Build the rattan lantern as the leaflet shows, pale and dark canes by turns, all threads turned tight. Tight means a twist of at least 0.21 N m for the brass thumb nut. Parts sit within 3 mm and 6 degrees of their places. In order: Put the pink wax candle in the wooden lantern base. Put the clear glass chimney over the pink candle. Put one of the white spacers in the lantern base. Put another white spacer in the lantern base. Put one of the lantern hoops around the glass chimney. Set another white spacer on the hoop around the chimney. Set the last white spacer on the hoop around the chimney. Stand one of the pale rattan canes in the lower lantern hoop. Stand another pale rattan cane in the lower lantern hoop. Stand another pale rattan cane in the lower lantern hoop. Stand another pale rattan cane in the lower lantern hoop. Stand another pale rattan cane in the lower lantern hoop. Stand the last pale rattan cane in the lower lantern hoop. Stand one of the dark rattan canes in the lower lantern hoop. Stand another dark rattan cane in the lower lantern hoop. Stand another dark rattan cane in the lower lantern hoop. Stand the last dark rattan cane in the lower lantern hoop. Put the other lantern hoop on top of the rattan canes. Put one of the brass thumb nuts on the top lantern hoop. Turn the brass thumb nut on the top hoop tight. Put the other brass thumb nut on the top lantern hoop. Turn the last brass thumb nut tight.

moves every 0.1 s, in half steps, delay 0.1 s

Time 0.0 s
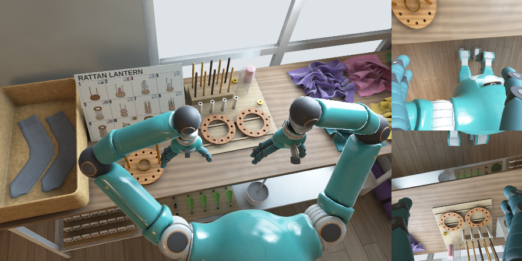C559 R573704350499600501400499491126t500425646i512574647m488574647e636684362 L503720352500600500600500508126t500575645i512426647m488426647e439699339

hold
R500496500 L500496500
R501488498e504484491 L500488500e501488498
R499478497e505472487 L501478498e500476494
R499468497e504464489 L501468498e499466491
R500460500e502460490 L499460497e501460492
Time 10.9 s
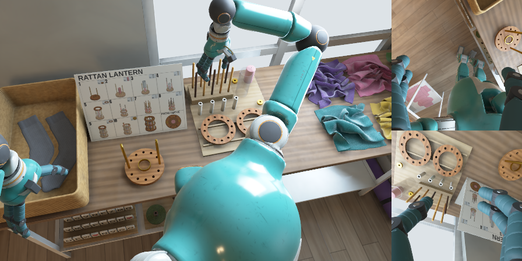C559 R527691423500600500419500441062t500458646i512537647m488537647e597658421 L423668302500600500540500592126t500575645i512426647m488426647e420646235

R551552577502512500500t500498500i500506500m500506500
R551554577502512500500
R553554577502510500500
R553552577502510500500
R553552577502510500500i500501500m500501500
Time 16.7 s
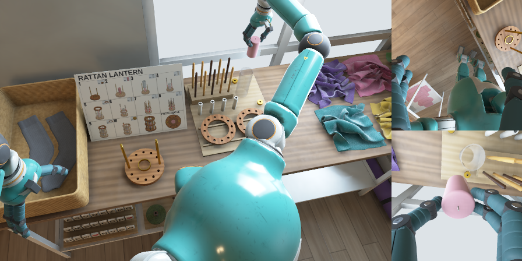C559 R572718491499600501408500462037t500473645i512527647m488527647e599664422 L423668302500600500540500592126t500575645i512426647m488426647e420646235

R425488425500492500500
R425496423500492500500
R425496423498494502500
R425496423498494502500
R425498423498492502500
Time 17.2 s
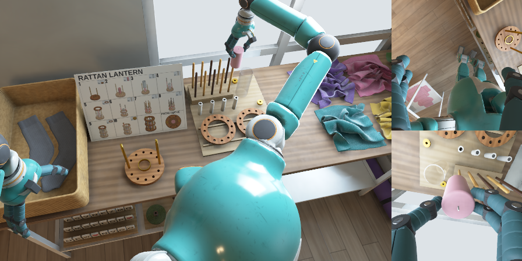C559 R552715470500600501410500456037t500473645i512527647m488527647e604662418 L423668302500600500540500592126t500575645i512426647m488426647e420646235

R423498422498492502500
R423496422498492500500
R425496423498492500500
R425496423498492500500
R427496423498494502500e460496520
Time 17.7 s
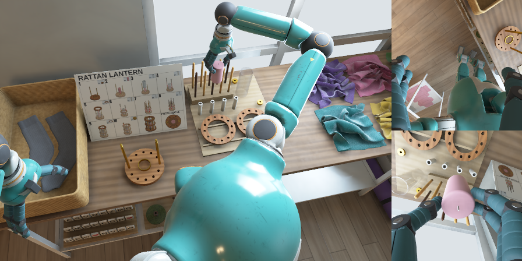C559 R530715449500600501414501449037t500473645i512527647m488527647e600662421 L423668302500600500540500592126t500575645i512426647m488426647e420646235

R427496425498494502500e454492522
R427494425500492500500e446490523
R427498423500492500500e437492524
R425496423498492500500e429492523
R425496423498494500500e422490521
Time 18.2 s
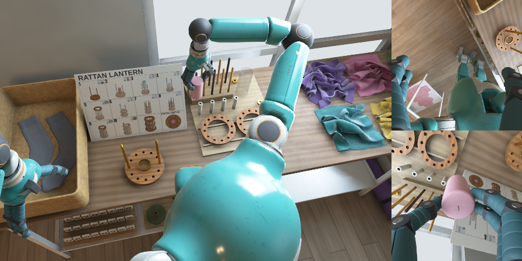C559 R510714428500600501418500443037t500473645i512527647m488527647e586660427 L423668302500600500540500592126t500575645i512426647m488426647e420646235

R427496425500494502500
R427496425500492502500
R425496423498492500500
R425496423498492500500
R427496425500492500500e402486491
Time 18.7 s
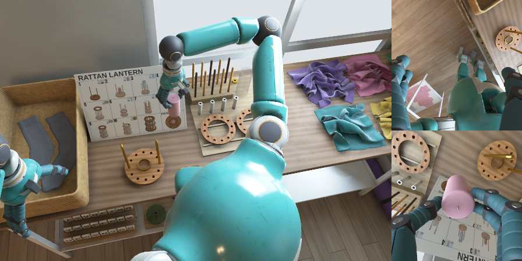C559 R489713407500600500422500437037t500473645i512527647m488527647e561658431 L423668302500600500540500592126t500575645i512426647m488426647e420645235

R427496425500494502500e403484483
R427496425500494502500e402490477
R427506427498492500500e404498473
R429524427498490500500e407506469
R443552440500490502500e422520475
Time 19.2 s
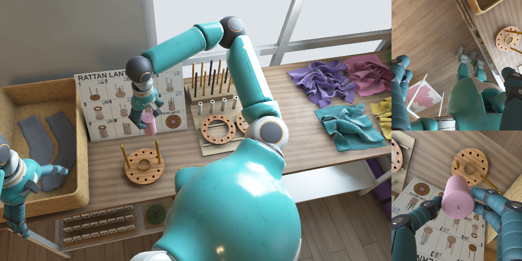C559 R468713386500600500427500432037t500473645i512527647m488527647e534655426 L423668302500600500540500592126t500575645i512426647m488426647e420646235

R462578460500490502500e443536487
R482594480500492502500e464548497
R495602491500492502500e480552504
R500606498500492500500e485554507
R502608500498494500500e485558507
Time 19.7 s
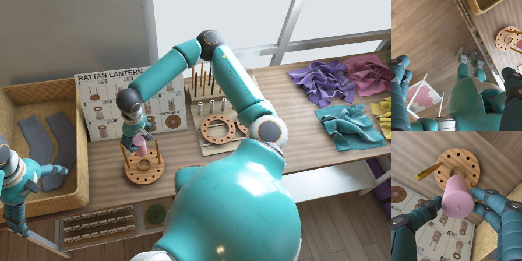C559 R461737378500600500433500426037t500473645i512527647m488527647e519665423 L423668302500600500540500592126t500575645i512426647m488426647e420645235

R500592500498494502500
R500570500
R500544498500498500500
R502524498
R500508500
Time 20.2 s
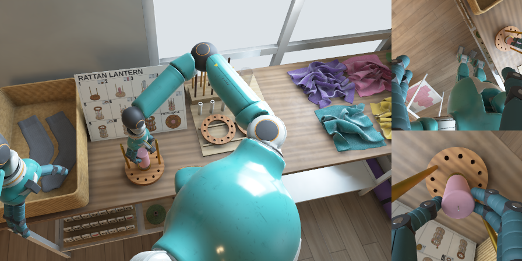C559 R460757378500600500436500423037t500473645i512527647m488527647e516678423 L423668302500600500540500592126t500575645i512426647m488426647e420646235

hold
hold
R498510504500500502500
R497520506
R497524506
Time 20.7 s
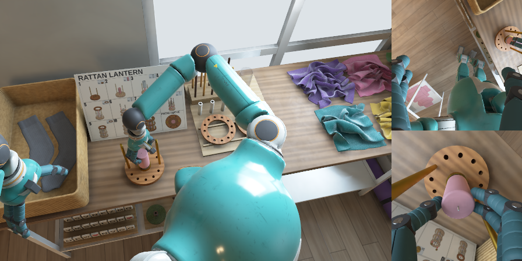C559 R460760379499600499436499423037t500473645i512527647m488527647e516679424 L423668302500600500540500592126t500575645i512426647m488426647e420646235

R498522502
R500520500
R500518500
R500510500500500502500
hold
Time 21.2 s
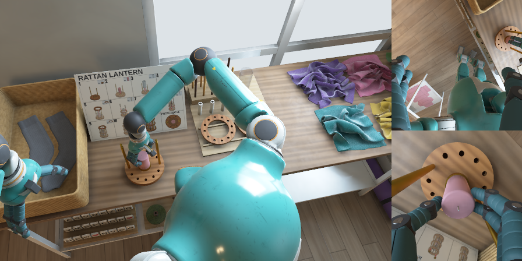C559 R460766379499600500436499423037t500473645i512527647m488527647e515683424 L423668302500600500540500592126t500575645i512426647m488426647e420646235

hold
R500502500t500510498i500491498m500491498
Rt500503499i500497499m500497499
R500500500t500499500i500501500m500501500
Rt500498500i500502500m500502500
Rt500497500i500503500m500503500
Rt500496500i500504500m500504500
Rt500488500i500512500m500511500
Rt500483500i500517500m500517500
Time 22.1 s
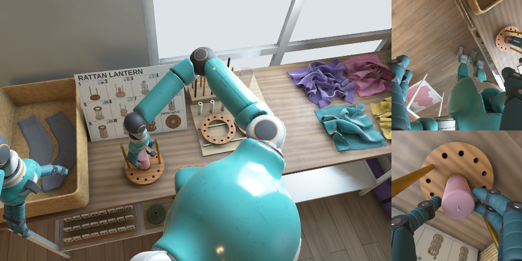C559 R460766379498600499436499423044t500469646i512531647m488531647e515684424 L423668302500600500540500592126t500575645i512426647m488426647e420646235

Rm500514500
hold
Ri500503500
Rm500501500
Rt500499500
hold
R500494500
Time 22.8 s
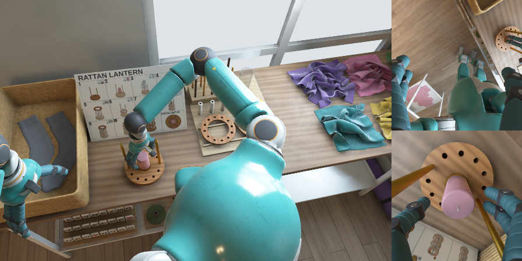C559 R460766379498600499436499423078t500452646i512547647m488547647e515683424 L423668302500600500540500592126t500575645i512426647m488426647e420646235

R500470500
R500442500e506460501
R500418500e510446499
R502404500
R504400504500500498500
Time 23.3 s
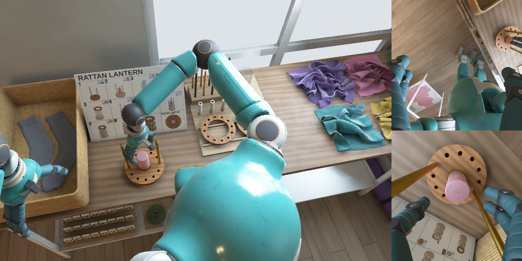C559 R460751379498600500436498423078t500452646i512547647m488547647e517676424 L423668302500600500540500592126t500575645i512426647m488426647e420646235

R511406511
R529420529
R552444549
R566472563e588480530
R572494567e594490529
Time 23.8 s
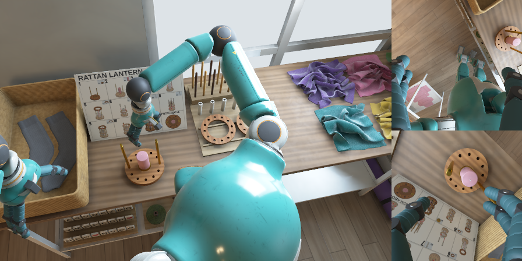C559 R469730387499600499436499423078t500452646i512547647m488547647e528664427 L423668302500600500540500592126t500575645i512426647m488426647e420646235

R574502567e598500525
R574504569500502498500e597500517
R574502569
R574504569
R574504569
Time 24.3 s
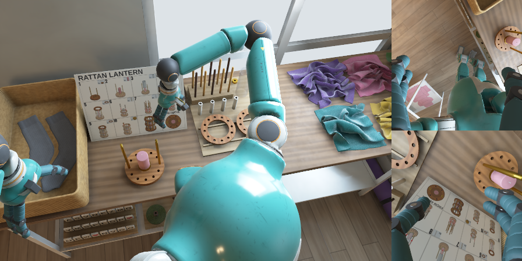C559 R490731406499600499435499424078t500452646i512547647m488547647e556663433 L423668302500600500540500592126t500575645i512426647m488426647e420646235

R574504569
R574504569502500500500
R574502569
R574502569
R574504569
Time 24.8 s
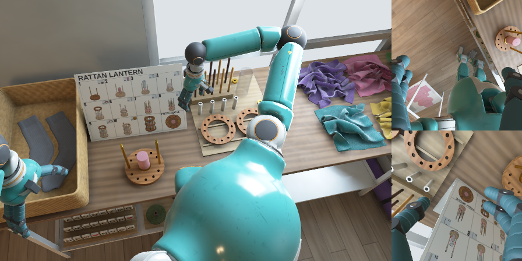C559 R510732425499600500435499424078t500452646i512547647m488547647e582664430 L423668302500600500540500592126t500575645i512426647m488426647e420646235

R574504569
R574504569
R574504569
R574504569
R574502569502502498500
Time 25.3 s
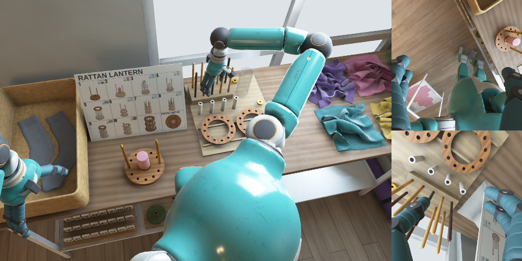C559 R531733444499600500435499424078t500452646i512547647m488547647e600663421 L423668302500600500540500592126t500575645i512426647m488426647e420646235

R574502569
R574504569
R574504569
R574504569
R574504569
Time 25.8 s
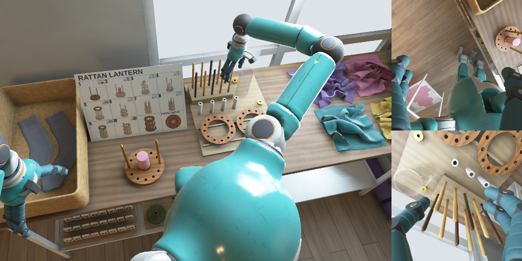C559 R552733463500600500434500425078t500452646i512547647m488547647e607662416 L423668302500600500540500592126t500575645i512426647m488426647e420646235

R574512567
R566520563
R542532540
R518540518
R505528507
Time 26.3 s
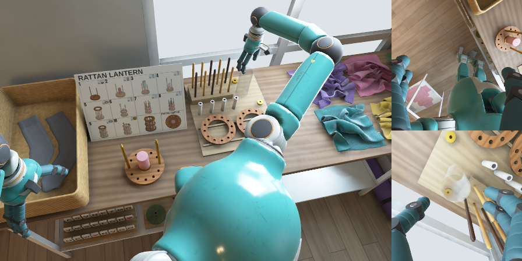C559 R568739478500600500435500424078t500452646i512547647m488547647e607663416 L423668302500600500540500592126t500575645i512426647m488426647e420646235

R502514502
hold
hold
R500500500
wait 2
R500524498
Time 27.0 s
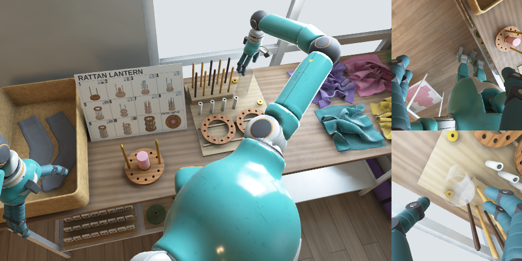C559 R569742478500600500434500424078t500452646i512547647m488547647e606663417 L423668302500600500540500592126t500575645i512426647m488426647e420646235

R500548498
R500552498
R500540500
R500524500
hold
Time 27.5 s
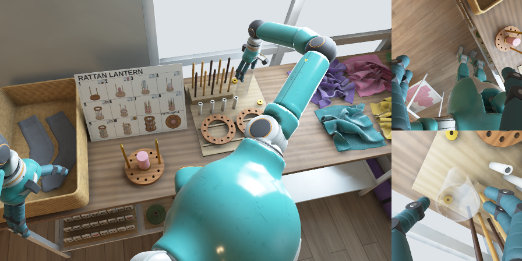C559 R569753478500600500434500424078t500452646i512547647m488547647e604665419 L423668302500600500540500592126t500575645i512426647m488426647e420646235

hold
hold
Rt500508500i500492500m500492500
Rt500512500i500488500m500488500
Ri500489500m500489500
Rt500511500i500488500m500488500
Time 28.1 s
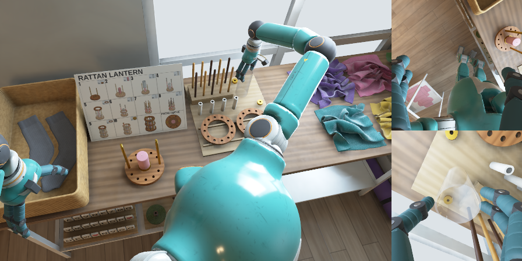C559 R569753478500600500434500424061t500461646i512539647m488539647e604665420 L423668302500600500540500592126t500575645i512426647m488426647e420646235

Rt500502500i500498500m500498500
Rt500504499i500497499m500497499
Rt500509498i500494499m500495499
Rt500510498i500493499m500493499
R500482500t500511498i500491499m500492499
R500454500
R500424500
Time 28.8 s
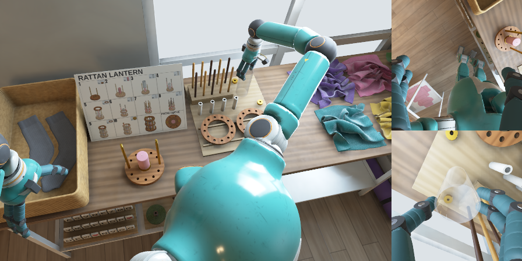C559 R569750478500600500435500424053t500465645i512535647m488534647e604665419 L423668302500600500540500592126t500575645i512426647m488426647e420646235

R500404500
R500396500
R500396500
R498396500
R498396500
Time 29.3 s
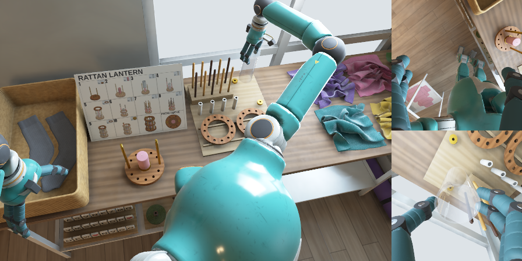C559 R569724478500600500434500424053t500465645i512535647m488534647e608661415 L423668302500600500540500592126t500575645i512426647m488426647e420646235

R491400493
R476406480
R459422464
R443448446
R430470435
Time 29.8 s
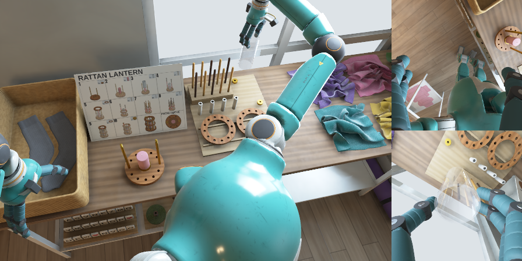C559 R562699472500600501434500425053t500465645i512535647m488534647e607660415 L423668302500600500540500592126t500575645i512426647m488426647e420646235

R424486431
R424494431
R424496431
R424496431
R424498429
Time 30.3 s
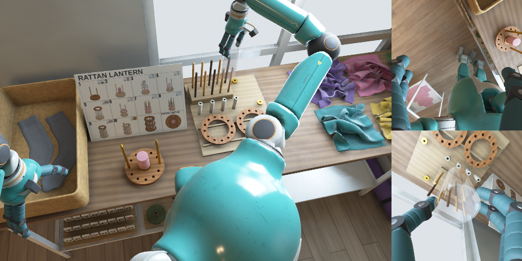C559 R542696453500600501434501425053t500465645i512535647m488534647e604660417 L423668302500600500540500592126t500575645i512426647m488426647e420646235

R424498429
R424496431e451500528
R424496431e447496527
R424494431
R424496429
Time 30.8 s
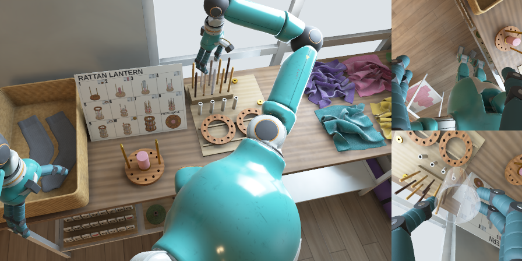C559 R521696434500600501434501425053t500465645i512535647m488534647e592660424 L423668302500600500540500592126t500575645i512426647m488426647e420646235

R424498429498498500500
R424498429
R424496431
R424496431e413486508
R424496431e409484501
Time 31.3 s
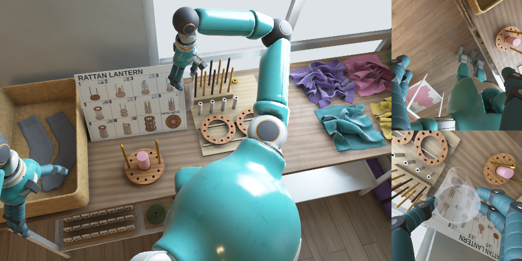C559 R499695414500600500435501424053t500465645i512535647m488534647e570660431 L423668302500600500540500592126t500575645i512426647m488426647e420645235

R426496431
R424496431
R424496431
R424496431
R424500431
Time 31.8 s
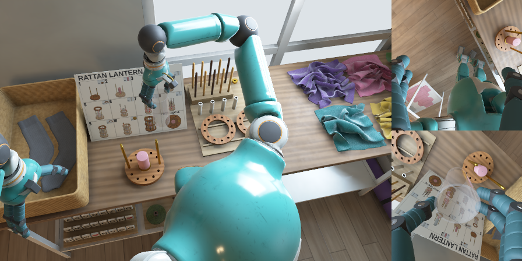C559 R478694395500600500435500424053t500465645i512535647m488534647e543657429 L423668302500600500540500592126t500575645i512426647m488426647e420646235

R426506431e413490464
R435526440e429498467
R452558453
R471584471500498502500
R489598489
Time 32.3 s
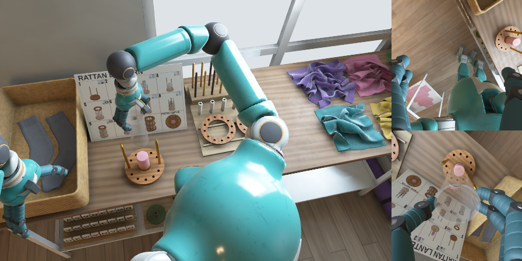C559 R461703379500600500435500424053t500465645i512535647m488534647e521657421 L423668302500600500540500592126t500575645i512426647m488426647e420645235

R498590498
R502572500
R502548500e501518506
R500520500
hold
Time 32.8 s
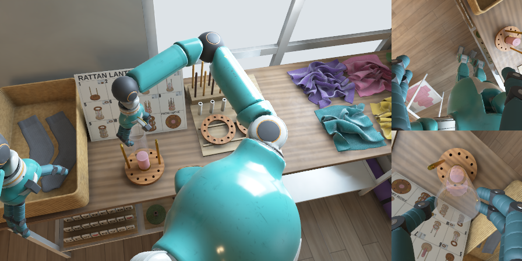C559 R460723379500600501435500424053t500465645i512535647m488534647e519668423 L423668302500600500540500592126t500575645i512426647m488426647e420646235

hold
hold
R500510500
R500524498498500500500
R500534498
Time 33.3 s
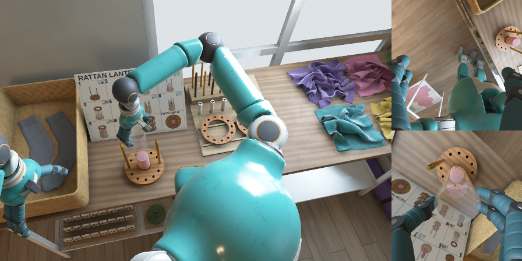C559 R460724379500600500435500424053t500465645i512535647m488534647e519668424 L423668302500600500540500592126t500575645i512426647m488426647e420646235

R502538500
R502550500
R500562500
R500564500
R500558500
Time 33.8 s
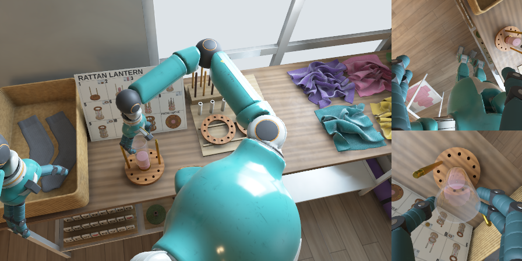C559 R460738379500600500436500424053t500465645i512535647m488534647e518676425 L423668302500600500540500592126t500575645i512426647m488426647e420646235

R500546500
R500532500
R500524500
R500520500e498504500
R500510500
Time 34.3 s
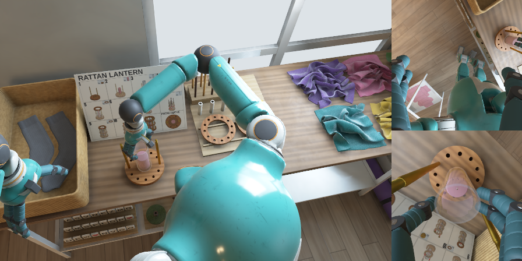C559 R460749379500600500435500424053t500465645i512535647m488534647e518683425 L423668302500600500540500592126t500575645i512426647m488426647e420646235

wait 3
R500502500t500505499i500495499m500496499
R500500500t500499500i500499500m500499500
Rt500498500i500502500m500502500
Rt500498500i500503500m500503500
Rt500497500i500504500m500504500
Rt500493500i500507500m500508500
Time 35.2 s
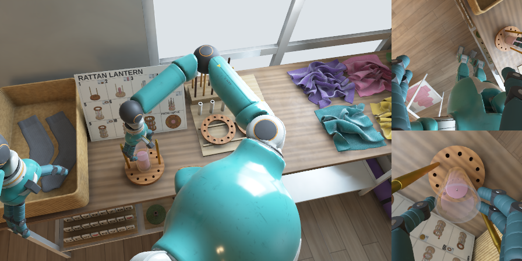C559 R460750379500600500435500424058t500462645i512537647m488537647e517682425 L423668302500600500540500592126t500575645i512426647m488426647e420646235

Rt500490500i500509500m500510500
hold
hold
hold
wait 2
R500482500
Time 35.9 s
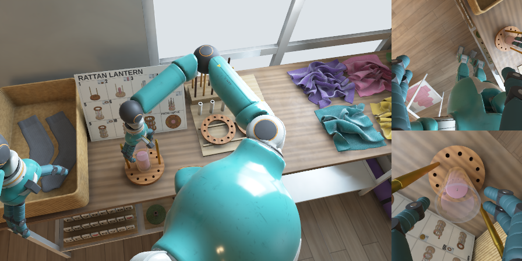C559 R460750379500600500435500424077t500452645i512547647m488547647e517682425 L423668302500600500540500592126t500575645i512426647m488426647e420646235

R500454500
R507432509502500502500
R520422522
R538438542506498505500
R556476564507498509500
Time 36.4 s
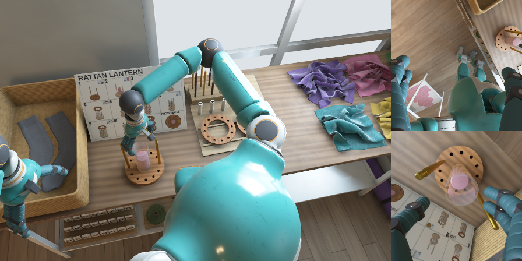C559 R462736381498600501436499424077t500452645i512547647m488547647e521675426 L423668302500600500540500592126t500575645i512426647m488426647e420646235

R567504577509498511500e605490536
R569514579509498513500e610492528
R567514577509498513500
R569516577509498511500
R567512577509498511500
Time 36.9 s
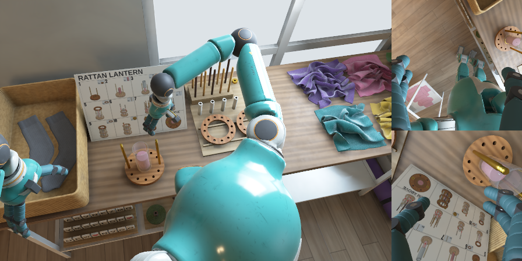C559 R479736401488599509437499422078t500452645i512547647m488547647e549672435 L423668302500600500540500592126t500575645i512426647m488426647e420646235

R569516577509498511500
R569516579511498511500
R567514577511498511500
R567514577509498511500
R567516579509498511500
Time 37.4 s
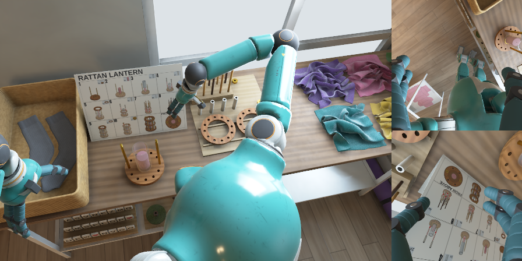C559 R498739423477596518439500421078t500452645i512547647m488547647e582670431 L423668302500600500540500592126t500575645i512426647m488426647e420646235

R569516577509498511500
R569516577511498513500
R556536566511498513500
R536566544511498513500
R520578522509498511500
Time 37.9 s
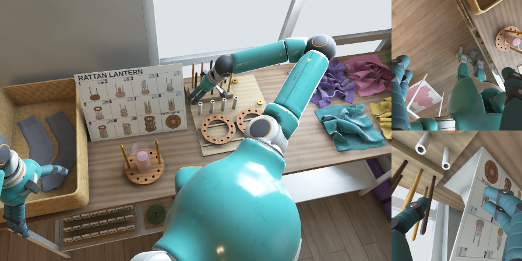C559 R516745443466590526441501419078t500452645i512547647m488547647e604664419 L423668302500600500540500592126t500575645i512426647m488426647e420646235

R507566507
R500544500502500502500
R500522498
R500508498
hold
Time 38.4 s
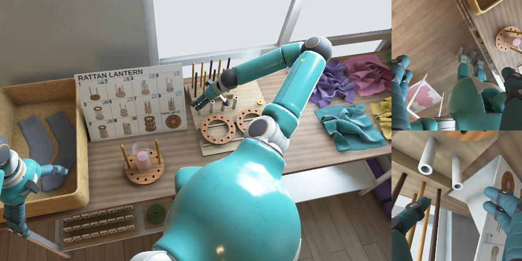C559 R519760447461587529442501419078t500452645i512547647m488547647e602667421 L423668302500600500540500592126t500575645i512426647m488426647e420646235

R500502500
hold
hold
hold
R500520500t500509500i500492500m500492500
R498542502t500513500i500488500m500488500
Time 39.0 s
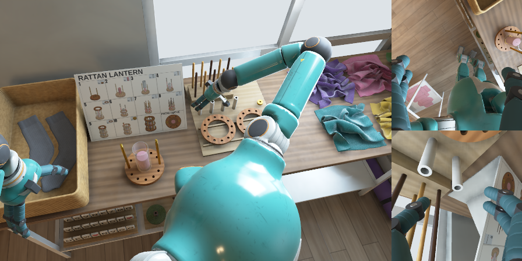C559 R519761446461587529442501419078t500452645i512547647m488547647e602667422 L423668302500600500540500592126t500575645i512426647m488426647e420646235

R498546502t500512500i500488500m500488500
R500538500t500511500i500488500m500488500
R500520500t500512500i500488500m500488500
R500506500t500512500i500487500m500488500
R500500500t500502499i500498499m500498499
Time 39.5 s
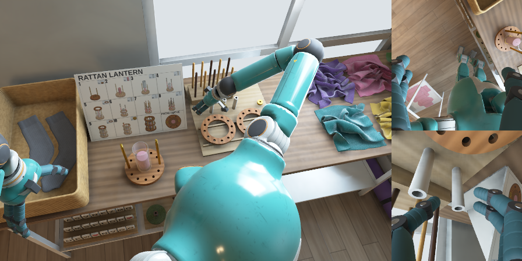C559 R518770447461587529442501419044t500469646i512530647m488530647e598673425 L423668302500600500540500592126t500575645i512426647m488426647e420646235

Rt500505499i500495499m500495499
Rt500501500i500499500m500498500
Rt500504500i500496500m500497500
Rt500504500i500496500m500496500
Rt500504500i500495500m500496500
Rt500504500i500495500m500496500
